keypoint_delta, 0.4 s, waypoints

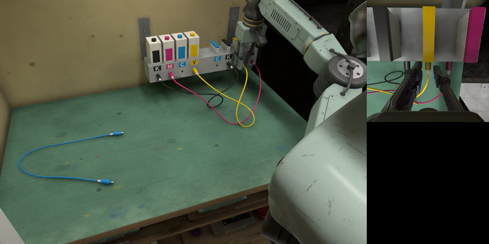R 214 489 937, -5 99 14, 94 0 33, 24. Base. Camera 628, 0 63 77, 100 0 0

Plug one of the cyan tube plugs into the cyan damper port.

R501494494496500498504500501 B500500500
